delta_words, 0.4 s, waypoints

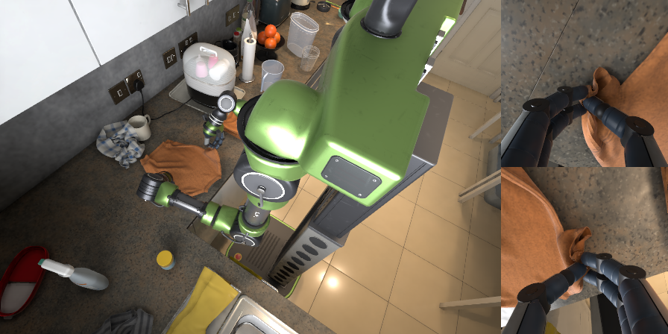R -83 909 689, 1 100 0, 77 -1 63, 0, tips 0 -6 145, 12 5 147, -12 4 147. L -255 974 455, -1 100 0, 9 0 100, 0, tips 0 7 144, 12 -4 146, -12 -3 147. Base. Camera 1903, 7 84 54, 100 -9 0

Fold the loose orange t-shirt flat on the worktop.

R left 21 up 11 near 34 ccw 8t500529482i500477487m500475485 L right 1 down 2 tipaway 0t500473483i500522487m500524486 B500500500
